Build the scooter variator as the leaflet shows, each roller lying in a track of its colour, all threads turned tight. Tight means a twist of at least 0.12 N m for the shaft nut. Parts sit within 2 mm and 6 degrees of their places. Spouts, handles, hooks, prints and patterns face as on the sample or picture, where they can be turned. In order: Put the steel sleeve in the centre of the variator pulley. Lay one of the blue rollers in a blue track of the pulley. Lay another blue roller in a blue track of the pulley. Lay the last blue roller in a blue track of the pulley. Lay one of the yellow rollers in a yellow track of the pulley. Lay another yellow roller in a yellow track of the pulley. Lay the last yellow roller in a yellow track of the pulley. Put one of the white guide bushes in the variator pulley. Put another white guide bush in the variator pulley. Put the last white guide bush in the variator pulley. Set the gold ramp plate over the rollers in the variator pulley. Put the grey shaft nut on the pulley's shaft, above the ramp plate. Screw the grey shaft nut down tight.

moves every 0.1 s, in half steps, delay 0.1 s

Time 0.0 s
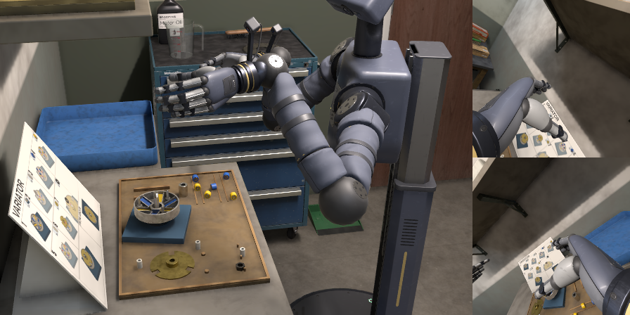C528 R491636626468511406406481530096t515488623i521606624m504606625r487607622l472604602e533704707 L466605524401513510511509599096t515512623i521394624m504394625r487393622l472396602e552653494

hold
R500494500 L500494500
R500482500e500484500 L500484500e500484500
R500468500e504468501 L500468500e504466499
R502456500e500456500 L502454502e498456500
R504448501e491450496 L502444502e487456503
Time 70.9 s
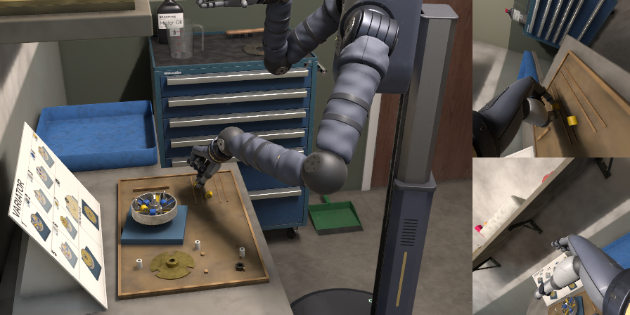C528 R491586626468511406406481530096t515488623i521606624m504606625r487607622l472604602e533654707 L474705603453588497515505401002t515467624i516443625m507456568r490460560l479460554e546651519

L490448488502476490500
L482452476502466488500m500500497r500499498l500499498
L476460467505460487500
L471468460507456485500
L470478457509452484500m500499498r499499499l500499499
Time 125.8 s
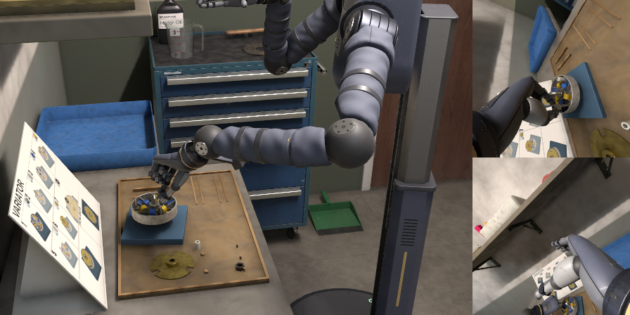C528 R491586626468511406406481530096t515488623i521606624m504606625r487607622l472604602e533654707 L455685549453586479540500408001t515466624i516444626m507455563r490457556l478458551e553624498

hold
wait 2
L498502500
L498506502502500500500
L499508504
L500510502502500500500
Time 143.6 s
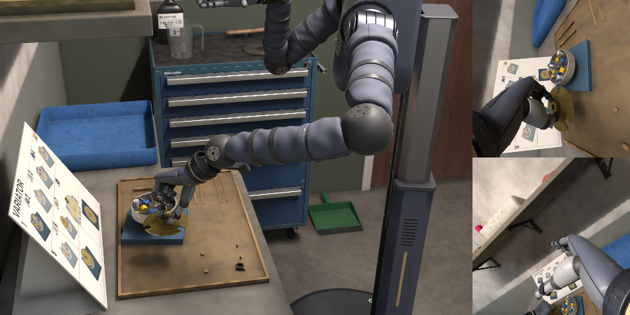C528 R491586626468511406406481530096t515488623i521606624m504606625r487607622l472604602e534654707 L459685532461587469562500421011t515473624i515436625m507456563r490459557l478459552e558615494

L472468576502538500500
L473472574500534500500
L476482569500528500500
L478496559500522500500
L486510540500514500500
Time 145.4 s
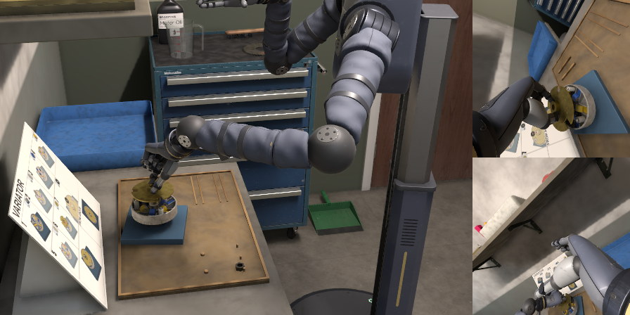C528 R491586626468511406406481530096t515488623i521606624m504606625r487607622l472604602e534654707 L450682558453587487527500404011t515472624i515436625m507455563r490457556l478458551e545630504

L502508502
L502510502
L502510502500502502500t501479494
L502510500
L502510500
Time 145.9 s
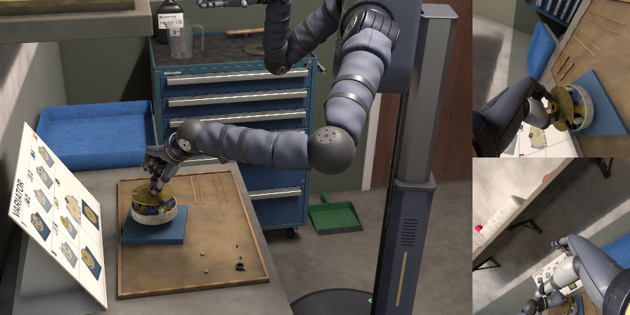C528 R491586626468511406406481530096t515488623i521606624m504606625r487607622l472604602e534654707 L450684559452587487525500403012t515472624i515436625m507455563r490457556l478458551e545631504

L500510500
L500510500
L500508500
L500508500
hold
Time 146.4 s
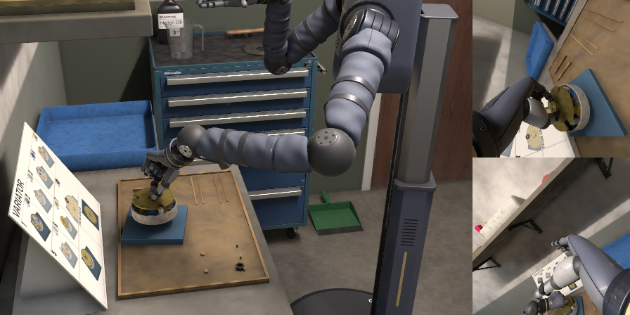C528 R491586626468511406406481530096t515488623i521606624m504606625r487607622l472604602e534654707 L450687558452587488525500403011t515472624i515436625m507455563r490457556l478458551e546632505

hold
hold
hold
L502502500
L502504500
L502506500
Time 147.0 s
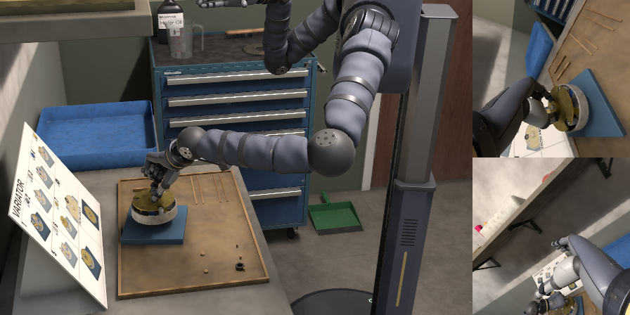C528 R491586626468511406406481530096t515488623i521606624m504606625r487607622l472604602e534654707 L450688558452587488525500403011t515472624i515436625m507455563r490457556l478458551e546633505

L500508502
L500508502
L500506500
hold
hold
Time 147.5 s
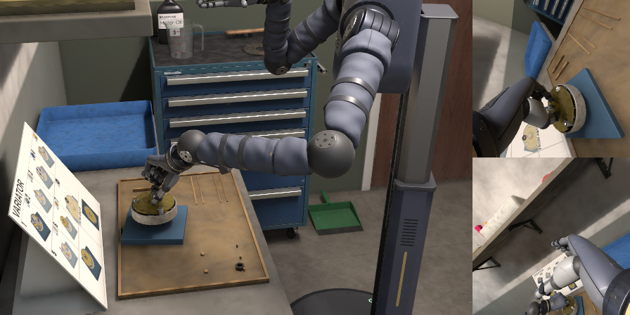C528 R491586626468511406406481530096t515488623i521606624m504606625r487607622l472604602e534654707 L450690558452587488525500403012t515472624i515436625m507455563r490457556l478458551e546634505

hold
L502500500t500486496i502513496
Lt500497499i500503499
Lt500501500i500499500
L500498500t500502500i500498500
Lt500503500i500497500
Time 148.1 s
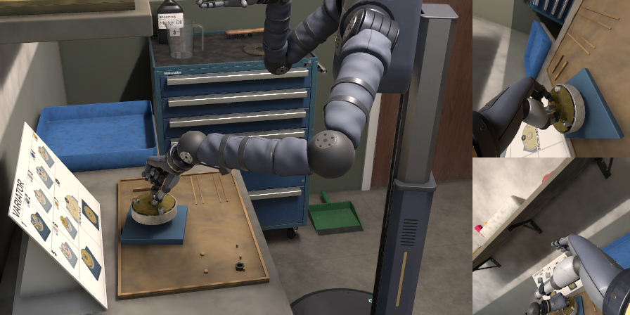C528 R491586626468511406406481530096t515488623i521606624m504606625r487607622l472604602e534654707 L450691558452587488525500403014t515474624i515434625m507455563r490457556l478458551e546634505

Lt500505500i500495500m500500501r500500501l500500501
Li500495500m500501505r500500503l500501504
Li500496500m500501506r500501503l500501503
Lm499500506r500502506l501502505
Lt501500500m499500506l500500503
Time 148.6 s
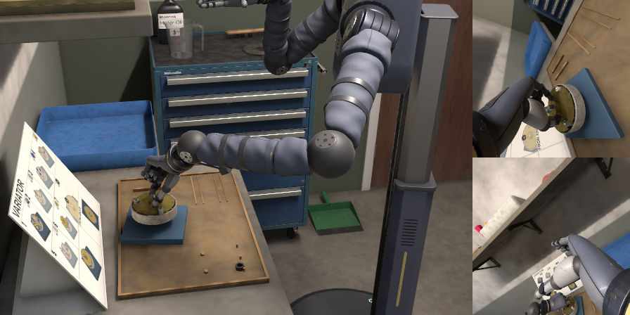C528 R491586626468511406406481530096t515488623i521606624m504606625r487607622l472604602e534654707 L450691558452587488525500403022t514479624i515428625m507456568r490458559l478459554e546634505

Lm500500505r500500504l500500503
L500496500m500500502r500500502l500500502
L500486500m500500502r500500502
L500470500
L504456499r500500501l501500501
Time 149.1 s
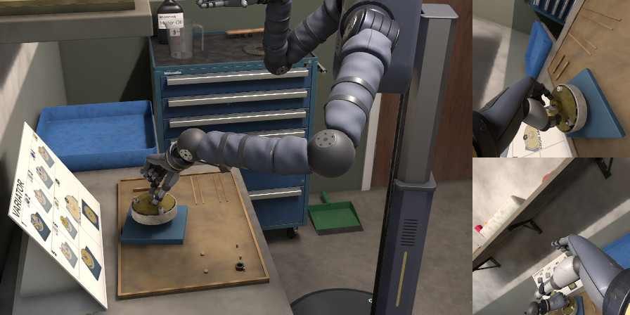C528 R491586626468511406406481530096t515488623i521606624m504606625r487607622l472604602e534654707 L450688558452587487525500403022t515479624i515427625m506456573r490459565l478460558e546633505

L517440489
L529436477l501501501
L541456470
L541478468
L529490477
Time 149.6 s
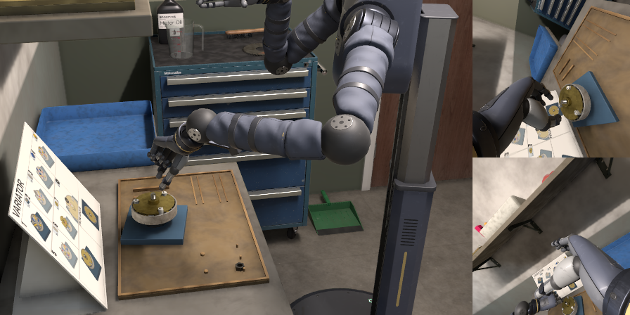C528 R491586626468511406406481530096t515488623i521606624m504606625r487607622l472604602e534654707 L457675553452587487525500403022t515479624i515427625m506456574r490459566l479461560e551622498

L514496491
hold
L500502500
hold
hold
hold
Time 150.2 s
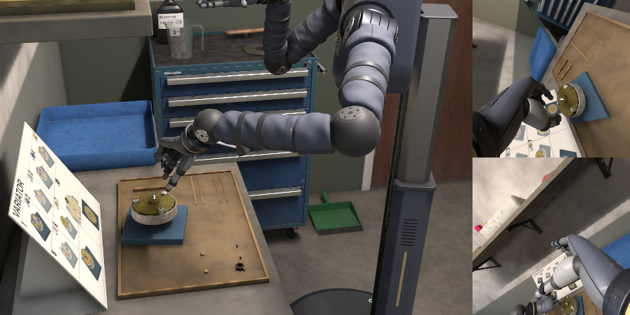C528 R491586626468511406406481530096t515488623i521606624m504606625r487607622l472604602e534654707 L459675551452587488525500403022t515479624i515427625m506456574r490459566l479461560e554617496

Lt500505501i500494501
Lt499516502i499482502
Lt500526500i500473499
L500498500t500526497i500475496
Lt500517497i501485497
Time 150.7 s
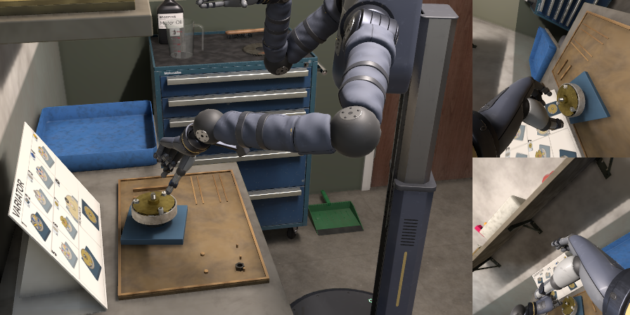C528 R491586626468511406406481530096t515488623i521606624m504606625r487607622l472604602e534654707 L459675551452587488525500403047t515495626i514409627m506456574r490459566l479461560e554617496

hold
L500500500t500503499
hold
hold
L502500498t500494502i499506502
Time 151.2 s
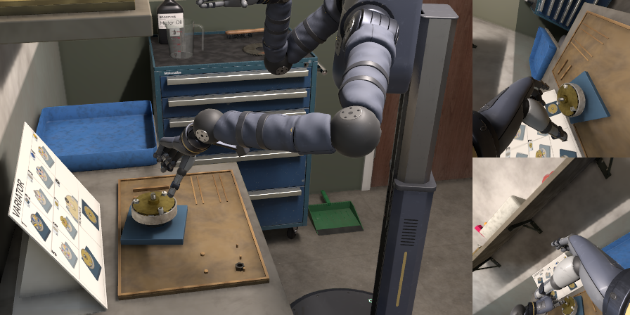C528 R491586626468511406406481530096t515488623i521606624m504606625r487607622l472604602e534654707 L459674551452587488525500403071t515512623i515394624m506456574r490459566l479461560e554617496

L507502495500498500500t500485502i499516501
L515508489500492498500t500485499i500516499
L524512484501486494500t500490498i500511495
L531518478504478493500t501493493i501511484
L537522471504470491500t501490487i501511484
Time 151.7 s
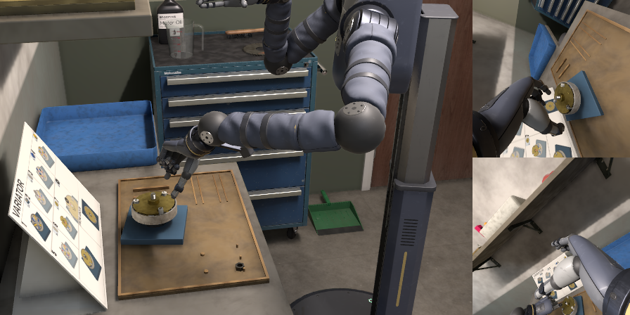C528 R491586626468511406406481530096t515488623i521606624m504606625r487607622l472604602e534654707 L463676548455588485531500405046t515496623i515412623m506456574r490459566l479461560e556613494

L539524467506462489500t501490485i502510489
L541524468507456487500t501489489i502510497
L541526468509454486500t501489495i501505500
L539524469511452488500t500493499i500502500
L537522469513452488500t499499499i500504499m500500499l500500499
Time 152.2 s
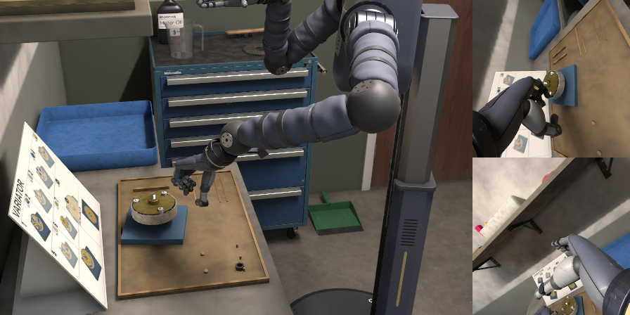C528 R491586626468511406406481530096t515488623i521606624m504606625r487607622l472604602e534654707 L474683539471593477562500422022t517480607i517429608m506456574r490459566l479461560e561602492

L537522469515452489500i500502500m500501500l500499500
L537524467514450491500t500499499m500500501l500500501
L537524467514450493500t501500500i500501500m500500501l500500501
L537522467516450493500t501495499i501505498m500500498r500500499l500500499
L538524465516452493500t501498500i500499500m500500499r500500501l500500499
